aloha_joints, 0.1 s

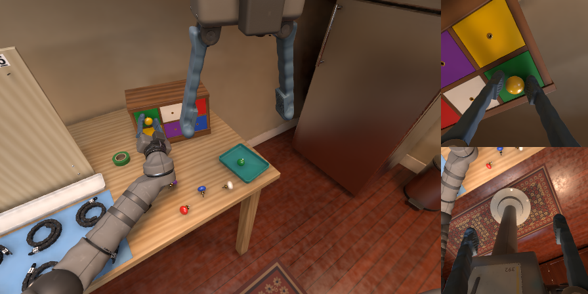R joints 127 33 -81 114 -94 127 -139, 327 -94 1255, 0 0 -100, 5 -100 0, 124. L joints 34 9 -46 80 -37 -60 58, 765 98 950, 99 13 0, -11 79 60, 35. Camera 100 -18 1430, 70 -16 -70, -22 -98 0
[0.597, 0.164, -0.801, 1.399, -0.645, -1.039, 1.012, 0.28, 2.222, 0.576, -1.412, 1.995, -1.634, 2.219, -2.434, 1.00]

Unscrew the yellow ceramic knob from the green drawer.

[0.647, 0.208, -0.894, 1.401, -0.574, -1.107, 0.693, 0.28, 2.222, 0.576, -1.412, 1.995, -1.634, 2.219, -2.434, 1.00]
